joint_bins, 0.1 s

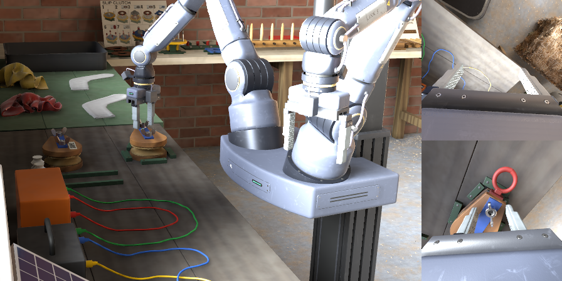R joints 84 24 25 102 -29 42 -158, 228 -577 84, 0 0 -100, -91 -42 0, 54. L joints 7 -14 -18 114 -24 72 4, 259 400 287, 0 0 -100, -39 92 0, 110. Torso joints 524. Base. Camera 1042 1470 695, -44 -85 -29, -89 45 3

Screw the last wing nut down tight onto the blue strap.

128 128 128 128 128 128 127 33 128 128 128 128 128 128 128 255 128 128 128 128
